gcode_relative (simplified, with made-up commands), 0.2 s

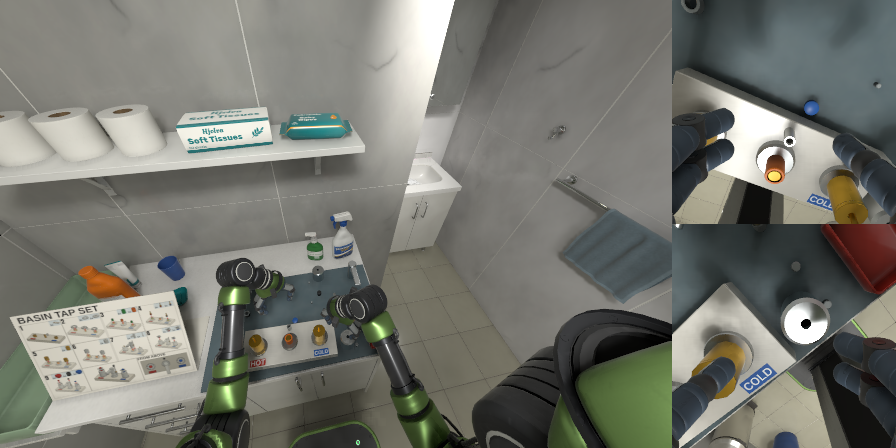R 403 -90 1049, 0 -1 -100, -61 -80 1, 68, tips 0 -43 146, 12 42 147, -12 42 147. L 516 110 1068, -1 1 -100, 29 -96 -1, 68, tips 0 43 145, 12 -42 147, -12 -42 146. Base. Camera 115 -16 1792, 71 -14 -69, -19 -98 0

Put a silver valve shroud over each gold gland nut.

T1 G91 G1 X-2.5 Y-9.2 Z-22.5 A0.2 B0.0 C-0.7 S68.2
T2 G91 G1 X33.3 Y-30.9 Z-7.5 A0.1 B0.0 C4.7 S68.4
